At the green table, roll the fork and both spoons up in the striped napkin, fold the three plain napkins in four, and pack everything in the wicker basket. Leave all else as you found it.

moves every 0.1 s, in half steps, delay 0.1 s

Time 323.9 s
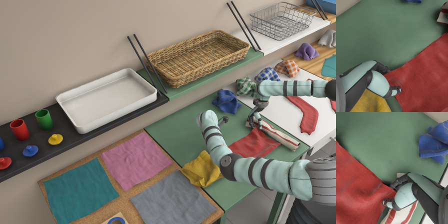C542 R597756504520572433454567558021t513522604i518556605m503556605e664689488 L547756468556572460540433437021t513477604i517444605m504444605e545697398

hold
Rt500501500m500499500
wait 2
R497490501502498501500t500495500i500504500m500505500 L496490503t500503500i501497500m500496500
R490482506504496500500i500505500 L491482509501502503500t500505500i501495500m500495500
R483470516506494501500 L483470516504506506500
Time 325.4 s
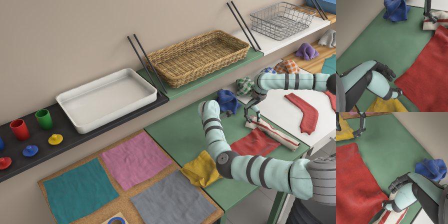C542 R591743504527585456430549551030t513518604i518561605m503560605e665684490 L543744472534585459527449418030t513482604i518439606m503440605e541694397

R491480458511472510500 L506482487511524510500
R492482456513474511500 L508482488511526510500
R492482452513474511500 L509484486512526508500
R489484448511472510500 L510488485512524508500
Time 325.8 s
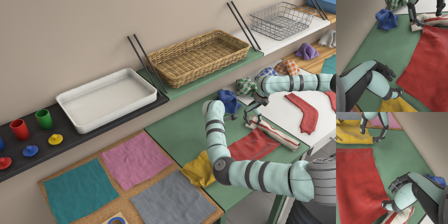C542 R588739495528591471417539539030t513518604i518561605m503560605e669684491 L544741470519590461514459410030t513482604i518439606m503440605e538695392

R488486447511472510500 L510488485512524508500
R489488448513472511500 L511490486512526508500
R490490446513472511500 L510490485511526510500
R490492446511474510500 L510492483509524509500
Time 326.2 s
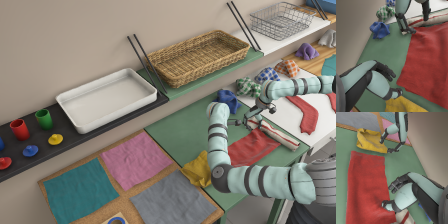C542 R586737485526596486407529523030t513518604i518561605m503560605e670685491 L545739467506594468498468405030t513482604i518439606m503440605e536697387

R490492446511474510500 L512494484510524507500
R489496448509472509500 L512496484512526503500
R489498448505472509500 L510496483511528501500
R489500448500474509500 L510500483510528498500
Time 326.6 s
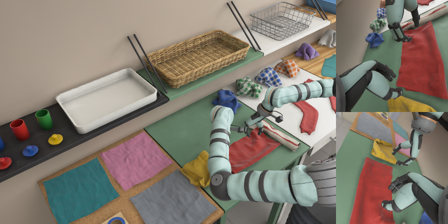C542 R582736472520598499402520503030t513518604i518561605m503560605e669688490 L547739463495597476478476405030t513482604i518439606m503440605e535700380

R488502446498474508500 L513502482509530495500
R488504446498472508500 L514502480507530495500
R488508443497472507500 L515504478508530493500
R487510438496474509500 L516506477510530494500
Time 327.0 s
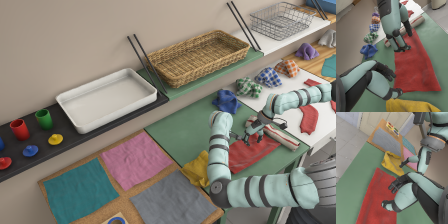C542 R580738462514599501402514484030t513518604i518561605m503560605e667691488 L550740460494598483459482411030t513482604i518439606m503439605e534702376

R488512437497474510500 L516508477509530495500
R487514436498472508500 L518510476507530495500e509520482
R485514435497472507500 L519512474508530493500
R486516433497474507500 L519514474510530494500
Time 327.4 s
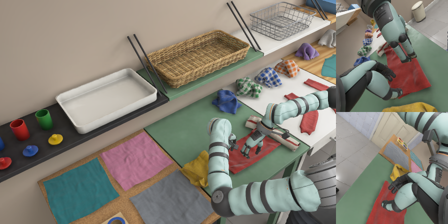C542 R576742446507600501408507461030t513518604i518561605m503560605e661697482 L554743454497600492436492424030t513482604i518439606m503439605e535706370

R486520433498474508500 L519514474509530495500
R486520438498476508500 L518514476506528496500
R488516446497480507500 L517512479506524496500
R492510461497486505500 L513508486504516495500
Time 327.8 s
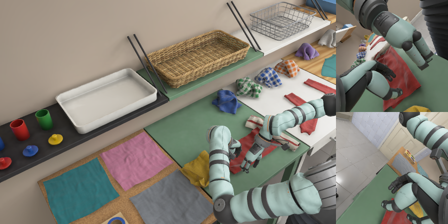C542 R572746434502600501415502447030t513518604i518561605m503560605e657700478 L557746450499600498422498437030t513482604i518439606m503439605e536709366

R498504477498492504500 L509504491502508496500
R501502489499496502500 L504500495500504500500
hold
L503496499
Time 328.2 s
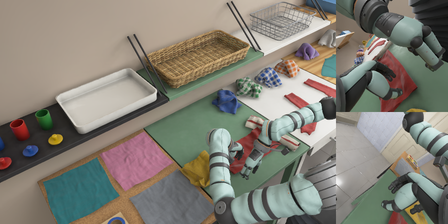C542 R571748429500600500419500442030t513518604i518561605m503560605e655702475 L558748448500600500419500442030t513482604i518439606m503439605e537710365

hold
R503496499
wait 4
B504500500
B516500500
R501498503 B530500500
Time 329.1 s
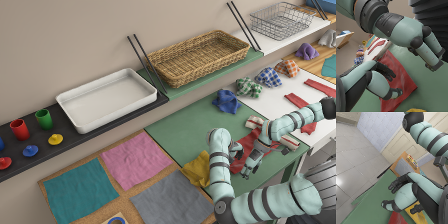C542 R571747430500600500418500442030t513518604i518561605m503560605e653702477 L558747449500600500419500442030t513482604i518439606m503439605e535710367

B539500499
L496504509 B538500499
B529500500
B514500500
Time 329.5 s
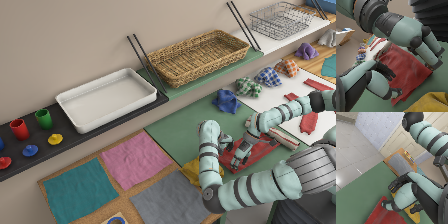C542 R562748443501600499418500442030t513518604i518561605m503560605e646702487 L549748462500600499418500442030t513482604i518439606m503439605e528710378

hold
hold
hold
hold
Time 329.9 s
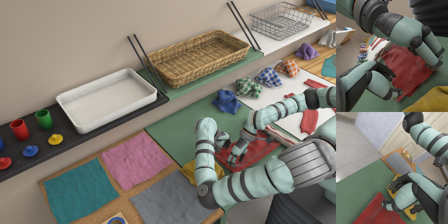C542 R561747444500600500418500442030t513518604i518561605m503560605e644702490 L548747463500600500418500442030t513482604i518439606m503439605e526710380

hold
hold
hold
hold
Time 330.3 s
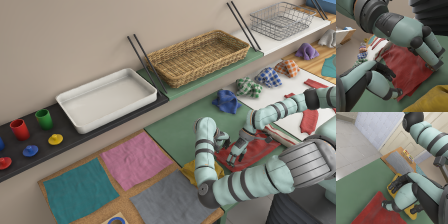C542 R560748445500600500418500442030t513518604i518561605m503560605e644702490 L547748464500600500418500442030t513482604i518439606m503439605e526710381

hold
R502504501 L502504501
R501514503 L502514501
R503522504 L503524499
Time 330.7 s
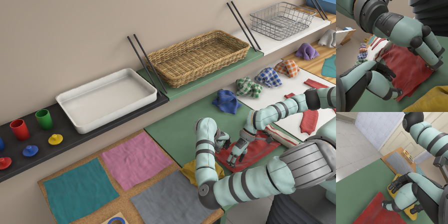C542 R560748445500600500418500442030t513518604i518561605m503560605e644703490 L547748464500600500418500442030t513482604i518439606m503439605e526710381

R503528504 L504528497
R503532504 L504530497
R504530502 L504530497
R504524502 L503524499
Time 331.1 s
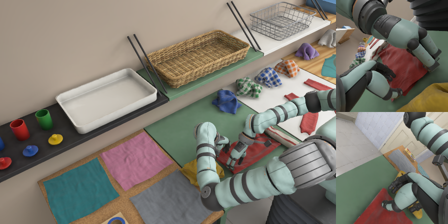C542 R560756446500600500418500442030t513518604i518561605m503560605e646706488 L548756464500600500418500442030t513482604i518439606m503439605e529713380

R501516503 L503516499
R502506501 L503506499
hold
hold
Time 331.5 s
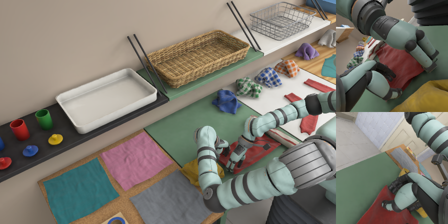C542 R560759446500600500418500442030t513518604i518561605m503560605e646707487 L548759464500600500418500442030t513482604i518439606m503439605e530714380

hold
hold
R502498501 L502498501
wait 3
R501498498
R500500500 L500500500
R502502501 L500502500
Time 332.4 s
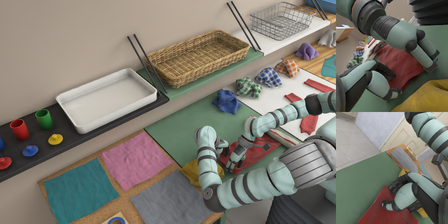C542 R560759446500600500418500442030t513518604i518561605m503560605e646707487 L548759464500600500418500442030t513482604i518439606m503439605e530714380

R503504499 L503500499
R503504499 L503500499
R503504499 L503502499
hold
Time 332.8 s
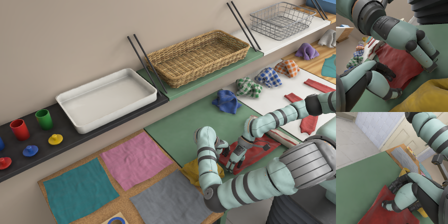C542 R560760446500600500418500442030t512518604i518561605m503560605e646707486 L548760464500600500419500442030t513482604i518440605m503440605e531714380

Li499500500
Rm500501501 Lm500499500
R503504499
Li500499500
Rt501500501
Rm500502501 Lm500499501
R504504500t500505500i500496500m500496500 Lt500495500i500504500m500504500
R506504501 L504500502
R505504503t500506500i500496500m500495500 L504502502t500495500i500504500m500504500
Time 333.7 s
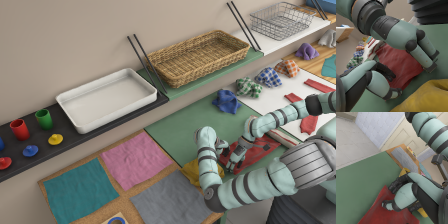C542 R561760447500600500418500442026t512520605i518558605m503558605e646707487 L548760464500600500418500442024t513479604i517442605m503442605e531714381

R505504503i500496500m500496500 L504502502t500496500i500504500m500504500
R505504503t501505500i500496500m500496500 L504502502t500496500i500504500m500504500
R505504503t501505500i500495500m500496500 L504500502t500496500i500504500m500504500
R505504503t500506500i500495500m500496501 L504502502t500495500i500504500m500504500
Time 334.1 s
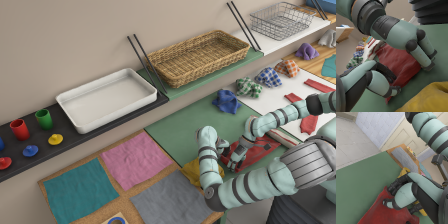C542 R561760447500600500418500442018t512523605i518555605m503553605e647707487 L549760465500600500418500442017t513476605i517446605m504446605e531715381

R505504503i500495500m500496501 L505502503t500495500i500504500m500504501
R506504501t500506500i500495500m500496501 Lt500495500i500504501m500504501
R505504503t500506500i500494500m500495500 L504502502t500494499i500504500m500504500
R507504503t501507500i500494500m500495500 L505502503t500494500i500505500m500505500
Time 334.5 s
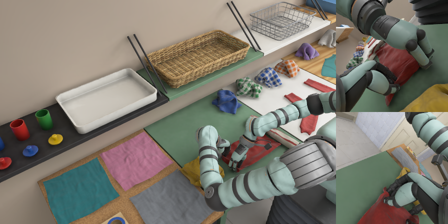C542 R562760448500600500418500442007t512528605i518549606m503548605e648707488 L550760465500600500418500442006t513470605i517451606m504452605e531715382

R507504503t501507500i500493500m500495500 L505502503i500506500m500505500
Rt501508499i500493499m500494500 Lt500495500i500506500m500505500
Rt500504499i500492498m500499499 Lt500498499i500507499m500505500
Rt501510497i500494498m500497498 Li500508498m500506500
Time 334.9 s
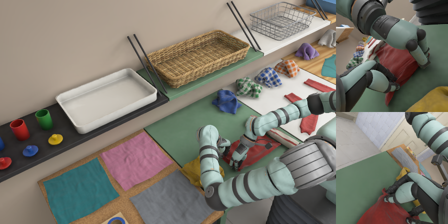C542 R563760448500600500418500442002t512530606i518544606m503545606e648707488 L550760466500600500419500442002t513470606i518455606m503456606e531715382

R504504502t501518494i499490496m501494497 Li500503499m500506499
Rt502524491i498487495m501492497 L501504498t500488497i499507498m500502498
Rt503526490i498486494m501491496 Lt501480494i499510496m500503497
Lt502474490i498514493m501505496
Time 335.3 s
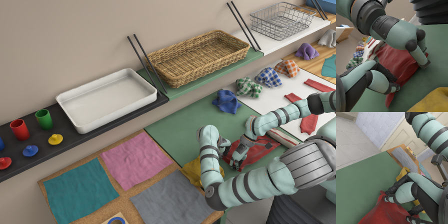C542 R563759448500600500418500442000t512531606i517542605m504546606e648707488 L550760466500600500419500442001t513471606i518457606m503458605e531715382

R504504500 L500502500
R504498500500500500500 L502496501i497514494
R504492500 L504490500
R506482501499500502500 L504480500
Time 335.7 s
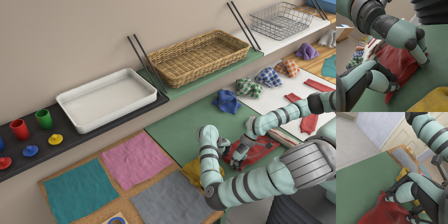C542 R563759448500600500418500442000t511532606i517543606m504546606e649707489 L550760466500600500419500442000t513469605i519457606m504457605e531715382

R509474500498500504500 L506472501
R511472501 L506470501
R509474500499500502500 L506472501
R507480499 L504478502
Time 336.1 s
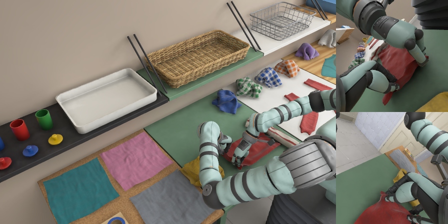C542 R564754449498600499418498442000t511532606i517543606m504544605e650706491 L551754466500600500418500442000t512469605i517457606m504458605e530713382

R504486500499500502500 L502486501
L502492501
hold
R504498497
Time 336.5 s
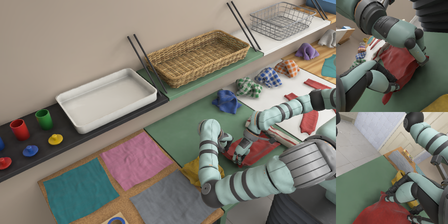C542 R565752449497600499418497442000t511532606i517543606m504544606e651705492 L552752466500600500418500442000t512469605i517457606m504458605e529712383

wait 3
R503496499
R504492500 L504492502
R508486502 L507486503499500502500
R513476506497500501500 L512476508498500504500
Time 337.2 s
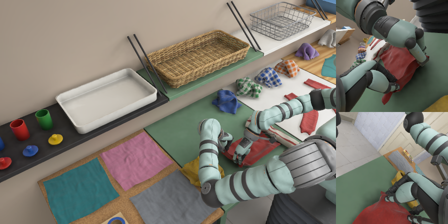C542 R565751449497600499418497442000t511532606i517543606m504544606e652704493 L552751467500600499419499442000t512469605i517457606m504458605e528711384

R520466510496498503500 L519466511497500505500
R526462515497500505500 L525460517497500507500
R529462518497500505500 L531460519495500506500
R533464520496500505500 L533464523494500508500
